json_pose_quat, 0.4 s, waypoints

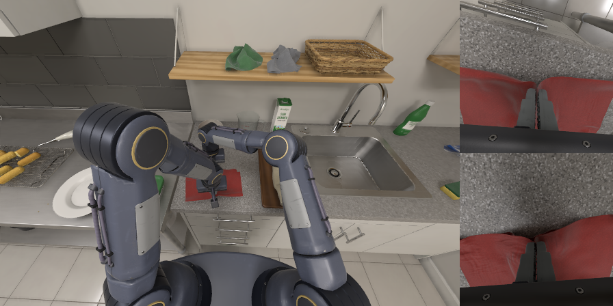R 521 108 43, -7 -1 -100, 16 -99 0, 2. L 408 94 44, 21 4 -98, -16 99 0, 3. Base. Head 3 48. Camera 52 5 693, 67 3 -74, 5 -100 0
{"right": {"position": [0.521, 0.108, 0.043], "rotation": [0.002, 0.996, 0.082, -0.034], "gripper": 0.002}, "left": {"position": [0.408, 0.094, 0.044], "rotation": [0.105, -0.081, 0.991, 0.010], "gripper": 0.003}, "base": [0.000, 0.000, 0.000], "head": [0.052, 0.835]}

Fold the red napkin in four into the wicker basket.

{"right": {"position": [0.521, 0.107, 0.072], "rotation": [0.003, 0.996, 0.082, -0.035], "gripper": 0.003}, "left": {"position": [0.408, 0.093, 0.072], "rotation": [0.104, -0.081, 0.991, 0.010]}}
